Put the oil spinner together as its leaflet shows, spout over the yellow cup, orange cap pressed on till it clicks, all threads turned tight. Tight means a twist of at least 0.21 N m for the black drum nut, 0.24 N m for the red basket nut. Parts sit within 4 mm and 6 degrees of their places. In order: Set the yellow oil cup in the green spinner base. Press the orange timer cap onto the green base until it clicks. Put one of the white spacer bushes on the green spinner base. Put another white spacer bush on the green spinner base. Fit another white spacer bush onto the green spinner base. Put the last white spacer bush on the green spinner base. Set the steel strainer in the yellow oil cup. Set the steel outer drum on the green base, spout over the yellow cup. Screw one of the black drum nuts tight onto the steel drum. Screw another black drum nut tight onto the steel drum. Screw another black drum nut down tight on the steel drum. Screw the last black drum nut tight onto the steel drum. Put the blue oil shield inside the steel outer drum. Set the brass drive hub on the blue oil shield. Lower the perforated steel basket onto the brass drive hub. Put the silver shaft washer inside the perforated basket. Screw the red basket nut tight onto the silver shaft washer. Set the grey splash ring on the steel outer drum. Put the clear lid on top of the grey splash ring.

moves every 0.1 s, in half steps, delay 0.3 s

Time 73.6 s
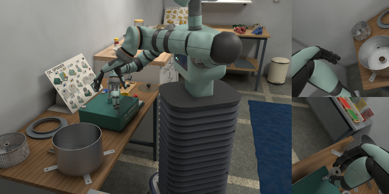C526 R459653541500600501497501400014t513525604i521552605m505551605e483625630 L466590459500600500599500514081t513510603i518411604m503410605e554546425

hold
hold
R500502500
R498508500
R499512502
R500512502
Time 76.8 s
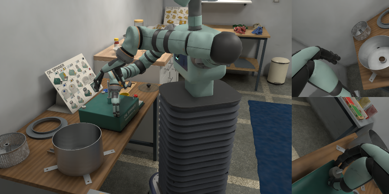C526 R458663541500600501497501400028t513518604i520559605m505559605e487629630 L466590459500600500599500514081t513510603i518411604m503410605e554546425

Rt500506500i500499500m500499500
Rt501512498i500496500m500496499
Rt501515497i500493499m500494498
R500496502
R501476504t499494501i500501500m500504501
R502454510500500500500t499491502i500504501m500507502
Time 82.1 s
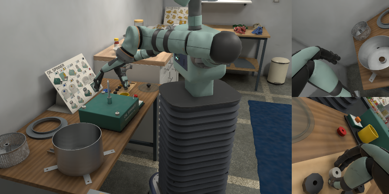C526 R458686678501600500522500403021t513522604i520556605m505556605e509613671 L466590460500600500599500514081t513510603i518411604m503410605e554546425

Ri500496500
Rt500499500
Rt501506499i500499499m500496499
hold
hold
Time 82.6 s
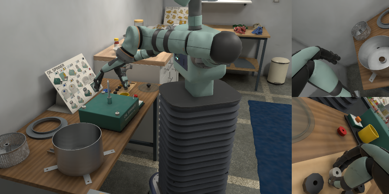C526 R458686678500600500522500403017t513522604i520551605m505553606e509613671 L466590459500600500599500514081t513510603i518411604m503410605e554546425

Rt500504499i500499500
hold
hold
R501476498500502500500t500508498i499497499m500495498
R507454496500506502500t500512497i499495498m500493497
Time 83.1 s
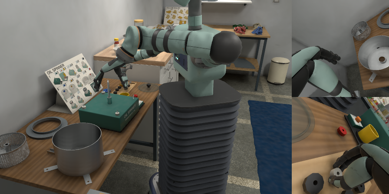C526 R458686678500600500522500403015t513524604i520550605m505552605e509613671 L466590460500600500599500514081t513510603i518411604m503410605e554546425

R527438491500508502500t500513497i499494498m500492497
R545426483498512500500t500514496
R558424477498512500500
R564426474498512499500
R561428472498512499500
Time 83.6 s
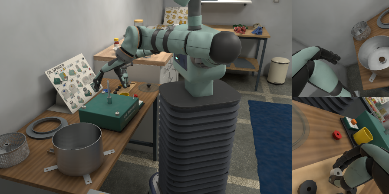C526 R460678677500600501519501402013t513525604i520549605m506552605e517608677 L466590460500600500599500514081t513510603i518411604m503410605e554546425

R556432476498512499500
R547444480498508499500
R533460486498504499500
R519476493
Rm499491496
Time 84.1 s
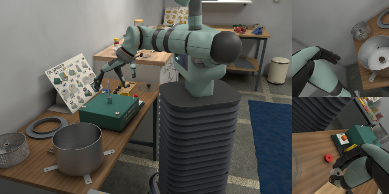C526 R474660671499600501508501400013t513525604i520549605m506552605e539591687 L466590460500600500599500514081t513510603i518411604m503410605e554546425

hold
hold
hold
B502506500
B506516500
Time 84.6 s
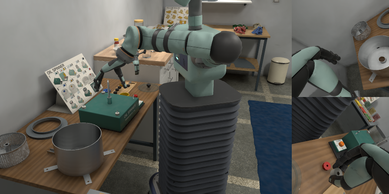C526 R480653668500600500505500400013t513525604i520549605m506552605e544587688 L466590460500600500599500514081t513510603i518411604m503410605e554546425

B511526500
B515535500
B518544500
R499496494500502500500 B520551501
B522556501
